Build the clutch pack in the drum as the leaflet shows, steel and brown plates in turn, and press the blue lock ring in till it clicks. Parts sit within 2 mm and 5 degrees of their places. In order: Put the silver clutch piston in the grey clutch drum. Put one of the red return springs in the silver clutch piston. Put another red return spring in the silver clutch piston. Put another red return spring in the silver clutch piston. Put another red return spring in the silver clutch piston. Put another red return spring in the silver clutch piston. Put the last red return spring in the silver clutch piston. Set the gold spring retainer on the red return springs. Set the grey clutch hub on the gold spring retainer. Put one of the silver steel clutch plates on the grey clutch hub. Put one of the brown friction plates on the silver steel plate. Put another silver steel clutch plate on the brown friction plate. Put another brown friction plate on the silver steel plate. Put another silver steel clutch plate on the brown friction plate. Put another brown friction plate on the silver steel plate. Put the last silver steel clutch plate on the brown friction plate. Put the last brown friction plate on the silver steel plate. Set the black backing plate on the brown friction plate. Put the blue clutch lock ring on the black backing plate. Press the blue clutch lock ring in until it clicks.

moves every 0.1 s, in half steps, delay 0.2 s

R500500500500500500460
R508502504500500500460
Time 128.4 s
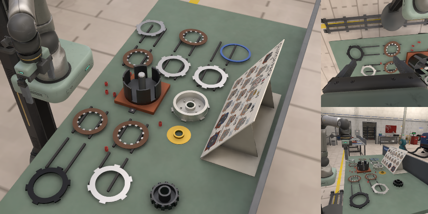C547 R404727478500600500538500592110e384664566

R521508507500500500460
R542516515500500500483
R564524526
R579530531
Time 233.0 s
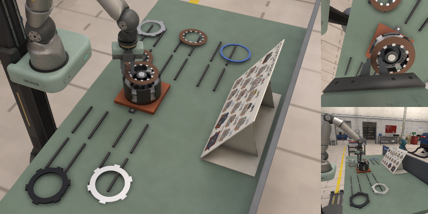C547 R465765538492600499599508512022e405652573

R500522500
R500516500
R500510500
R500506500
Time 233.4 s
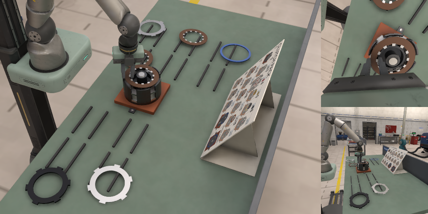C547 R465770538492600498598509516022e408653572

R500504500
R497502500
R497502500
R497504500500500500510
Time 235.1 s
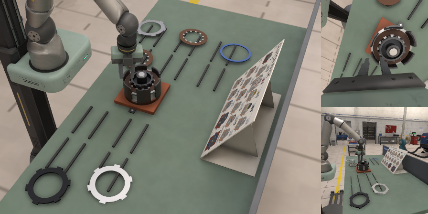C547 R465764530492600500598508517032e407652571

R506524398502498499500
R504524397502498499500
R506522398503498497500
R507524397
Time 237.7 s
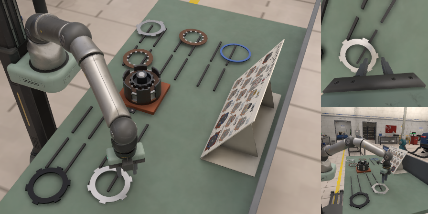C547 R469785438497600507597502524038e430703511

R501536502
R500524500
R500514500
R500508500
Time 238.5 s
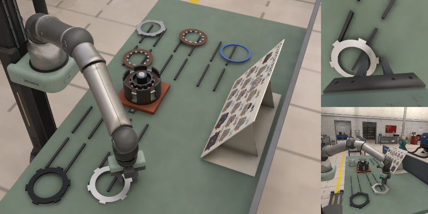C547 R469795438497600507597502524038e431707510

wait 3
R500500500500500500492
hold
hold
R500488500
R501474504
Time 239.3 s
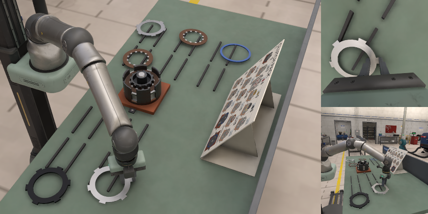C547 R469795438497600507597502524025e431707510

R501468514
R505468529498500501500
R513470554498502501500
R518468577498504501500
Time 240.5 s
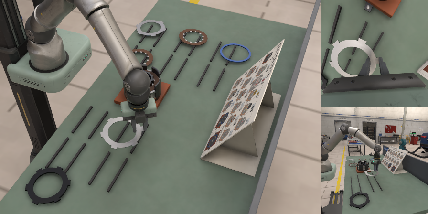C547 R479776481498600504598501518025e431675539

R524468601498504501500
R523470599497504500500
R522472601499504498500
R522476601
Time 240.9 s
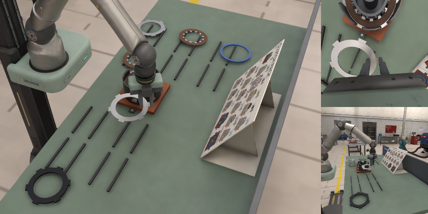C547 R484769503499600502599501516025e427666553

R523486602498502501500
R524494604498504501500
R521500593499504498500
R517504576
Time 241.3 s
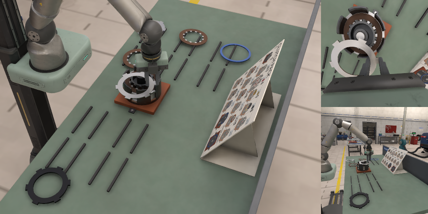C547 R489765526500600501599500513025e423660565

R511504552500502500500
R507502528
R502500509
hold
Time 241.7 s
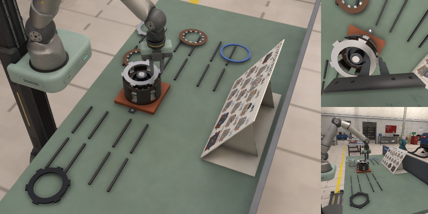C547 R493765541500600500599500511025e422659572

R500500500
hold
R500502500
R500508500
R500516500
R500522500
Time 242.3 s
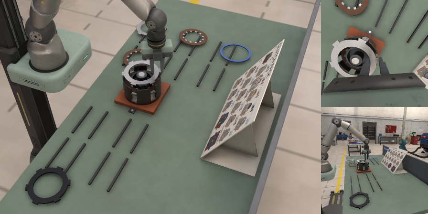C547 R493766541501600500599499511025e423659572

R500524500
R500518500498500501500
R500512500
R500508500
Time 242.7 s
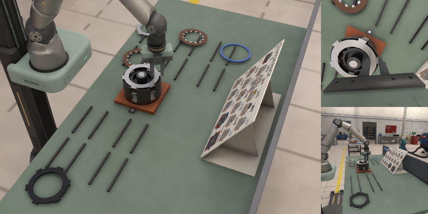C547 R493771542500600500599500511025e425660572

R500506500500500500510
R498502501500500500508
hold
R500500500
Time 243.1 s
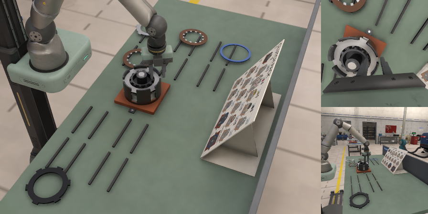C547 R493773541500600500599500511034e426661571

hold
hold
R500486500
R498472501500498500500
R495468507500494500500
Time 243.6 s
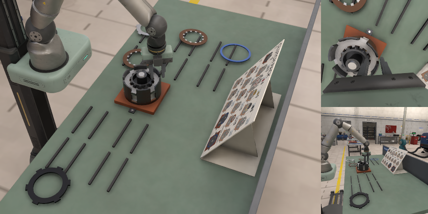C547 R493772542500600500599500511033e426661572

R490470513500490500500
R478476530500486500500
R465484546500480500503
R452498564500476500500
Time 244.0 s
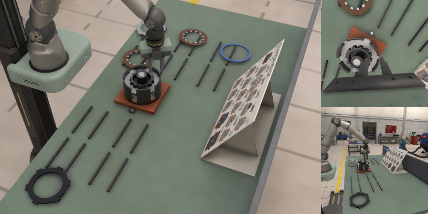C547 R491766544500600500599500517033e422658573

R443510576500472500500
R440520579501470502500
R443528576501470502500
R445540572500472500500
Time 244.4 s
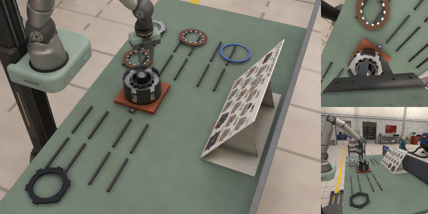C547 R480766559501600500593500536036e411653577

R448548570500472500500
R452550564501472502500
R457548558501474502500
R467538545500480500500
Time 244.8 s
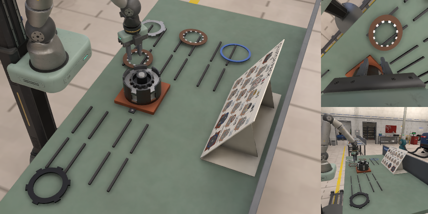C547 R468775575500600500583500556036e405652580

R477526532500486500500
R485516517
R492508509501496502500
hold
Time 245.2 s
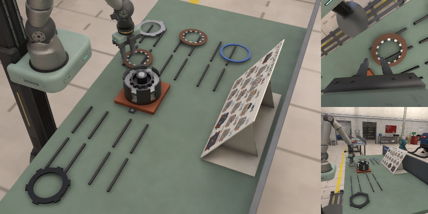C547 R461783584500600500574500567036e407652582

R500502500500500500500
R500500500
hold
hold
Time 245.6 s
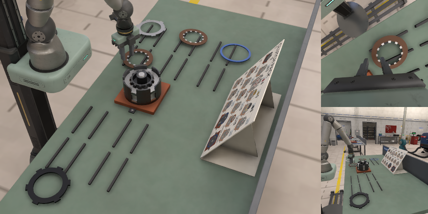C547 R461784585500600500574500568036e407652583

hold
R502510499
R500522500
R501532502
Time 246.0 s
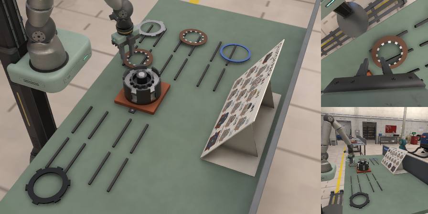C547 R461784585500600500574500568036e407652583

R501536502
R501534502
R500524500
R499514498
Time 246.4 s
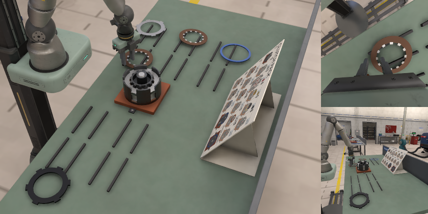C547 R461791585500600500574500568036e414654583

R500508500
hold
hold
R500500500500500500479
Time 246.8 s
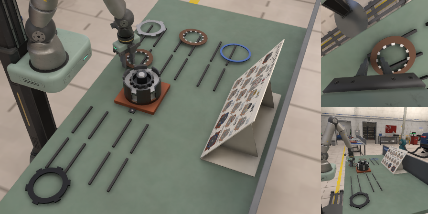C547 R461794585500600500574500568036e417656583

hold
hold
hold
hold
R499500498500500500492
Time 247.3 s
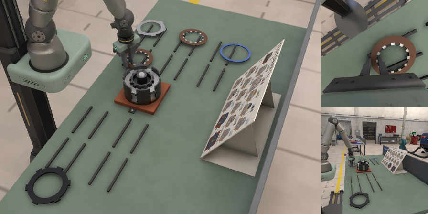C547 R461794585500600500574500568022e418656583

hold
R500500500
hold
R500498500
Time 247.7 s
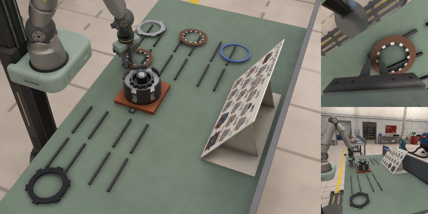C547 R461794585500600500574500568022e417656583

R500486497500502500500
R501472494500504500500
R502460486500510500500
R503450475500516503500
R503434459498522504500
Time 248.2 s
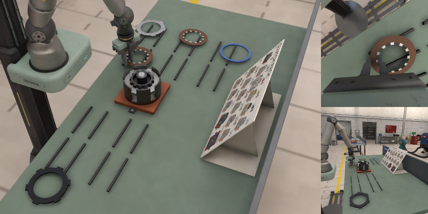C547 R461790584500600500575500566022e414655583

R504424448498526504500
R504420438498530504500
R505426429498532504500
R507444415498532504500
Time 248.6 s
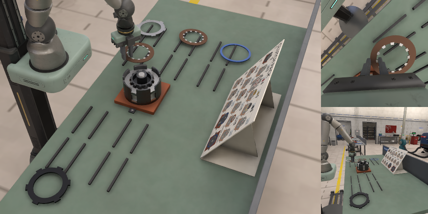C547 R462775574497600499586503551022e403651581

R509464406498532504500
R509482403498530504500
R507494410497526503500
R507500425497522503500
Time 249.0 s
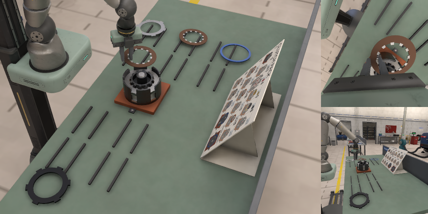C547 R463763555494600499596506528022e398650578

R506504444497516503500
R504506466498510501500
R502506483500506500500
R501504492
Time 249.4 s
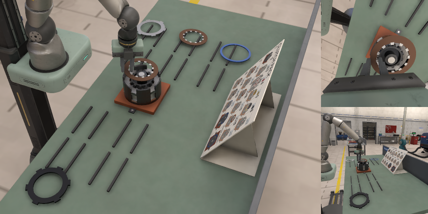C547 R464764540491600499599509514022e404651574

hold
hold
hold
hold
hold
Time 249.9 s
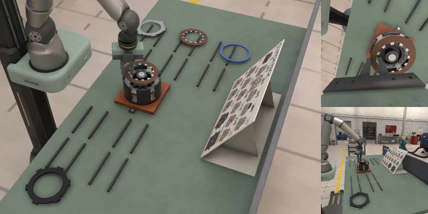C547 R465765538491600499599509511022e406652573

hold
R501506502
R501514502500502500500
R501522502499504498500
R500524500
R500520500500502500500
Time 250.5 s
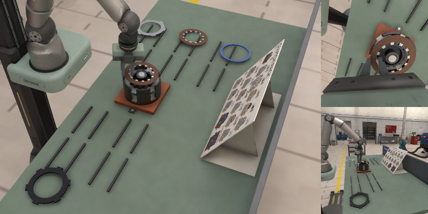C547 R465767538491600499599509510022e407652573

R500516500
R500510500
R500506500
hold
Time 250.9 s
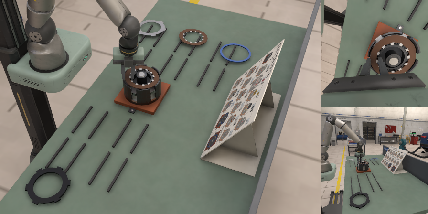C547 R465771538491600499599509509022e410653572

R497502500
hold
R497500500500500500510
R497500500500500500509
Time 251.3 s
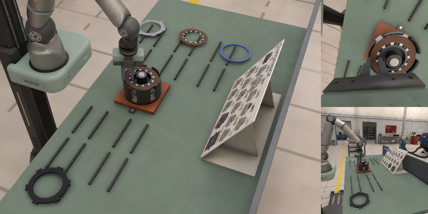C547 R465772538492600499599508509022e411654572

hold
hold
hold
hold
R500486500
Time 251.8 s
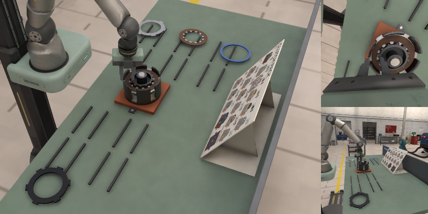C547 R464772538492600499599508509031e410653572

R501472502
R501468507500498500500
R501472514500494500500
R503478536500492500500
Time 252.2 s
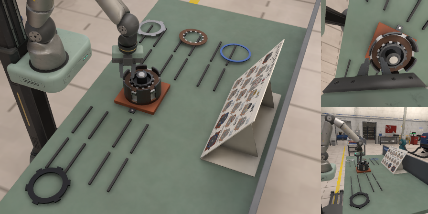C547 R464768538492600499599508509031e408653573

R502488560502490499507
R504502582502486499500
R505514593502486499500
R506520597500486497500
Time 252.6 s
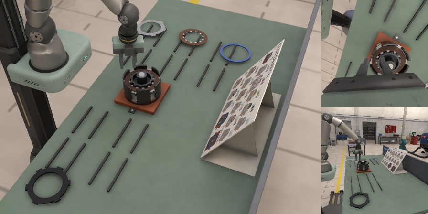C547 R465764546492600499599508515036e403651575

R506520597500486497500
R505520599502484499500
R506522597503484497500
R505522596503486497500
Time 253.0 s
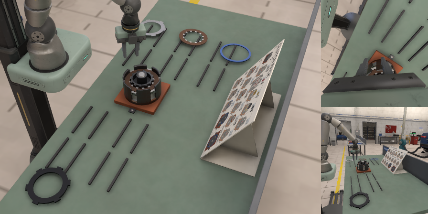C547 R466768568494600498596506526038e402651580

R506522597502486499500
R506522597500486497500
R505520599502486496500
R505520599503484497500
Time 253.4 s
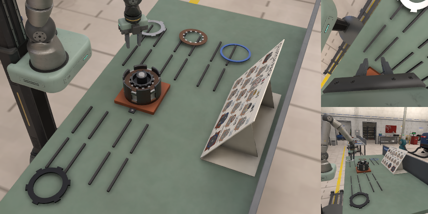C547 R468773592496600498592505538038e405652584

R506522597502484499500
R506522597502486499500
R506520597503486497500
R507520595502486496500
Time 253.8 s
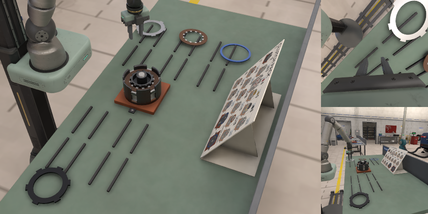C547 R469778614498600499587503549038e411654591

R506520590500486497500
R503516572502488499500
R503512552502492499500
R502506532502496499500
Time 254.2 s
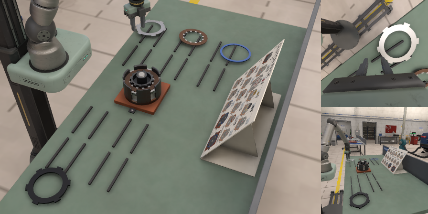C547 R470783635499600499581501558038e418658600

R501504517
hold
hold
R500500500
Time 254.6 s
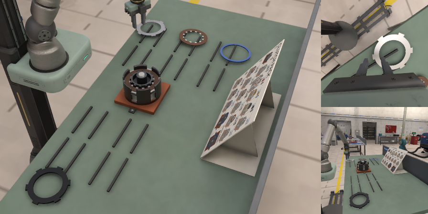C547 R471784641500600500580500560038e420660604

hold
R500500500500498500500
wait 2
R500506500
R502514499497498500500
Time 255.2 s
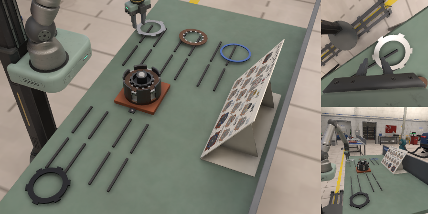C547 R471784641500600500579500561038e420660604

R504522499493494498500
R507526499492490496500
R507526499493488498500
R506524498493492498500
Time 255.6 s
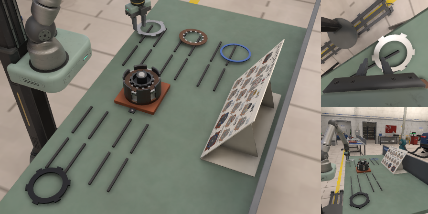C547 R471788641501600497577501563038e422662606

R504520499496496498500
R500518500
R500512500
R498508501
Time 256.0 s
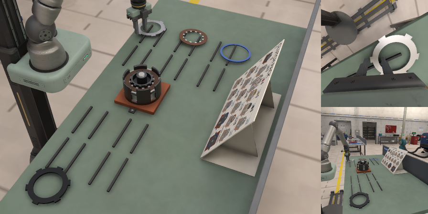C547 R473793641503600493574503567038e425665609

hold
hold
hold
R500504500501500502479
hold
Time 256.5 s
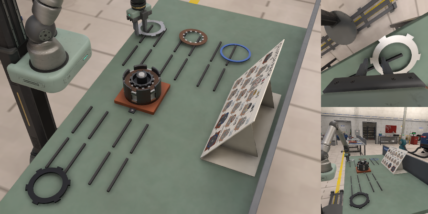C547 R473794641503600493574502567038e425665610

hold
hold
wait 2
R500490500
R497476497
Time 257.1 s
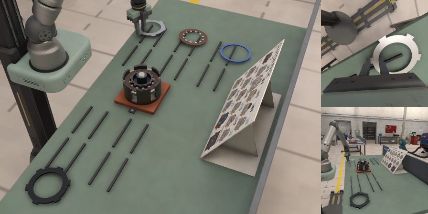C547 R473794641503600493574502567025e425665610

R497470487500504500500
R497470471500508500500
R499472447502510499500
R494470425502514499500
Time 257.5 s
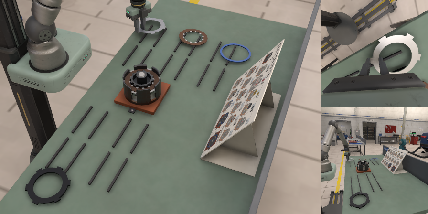C547 R472790639502600493575503566025e423663608

R492468409503516500500
R492468401503516500500
R492468397502518499500
R490468398502518499500
